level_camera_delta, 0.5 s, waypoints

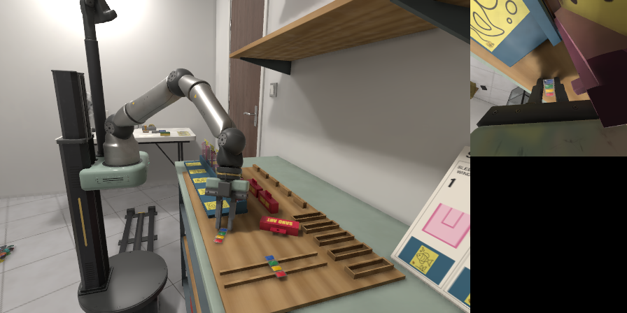R -19 338 565, -6 94 -33, 98 -1 -21, 22. Base. Camera 364, 1 26 97, 100 -3 0

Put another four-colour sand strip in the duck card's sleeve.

R497425547553536479490 B500500500
